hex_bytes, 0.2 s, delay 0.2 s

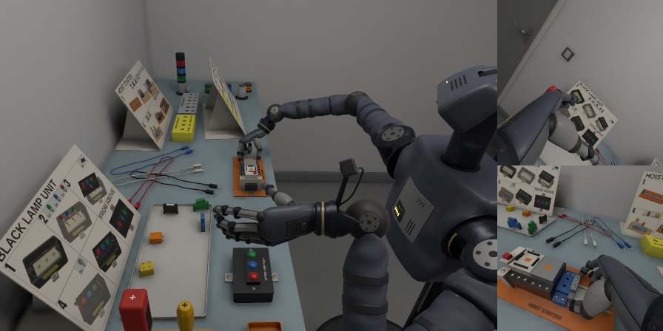R 35 718 1154, 2 88 -47, -100 -1 -5, 30, tips 17 16 124, 18 76 126, 6 45 63, -10 42 56, -22 42 51. L 11 404 514, -66 17 73, 74 -4 68, 96, tips 15 12 123, 21 -106 124, 4 -106 125, -13 -107 122, -28 -104 102. Base. Camera 753, 3 54 84, 100 -5 0

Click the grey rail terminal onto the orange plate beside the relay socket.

7DE802857800800800D8F8008008008008008008008008008008008008008008008008008008008008000008008008008008008008008008008008008008008008007FF8007FD
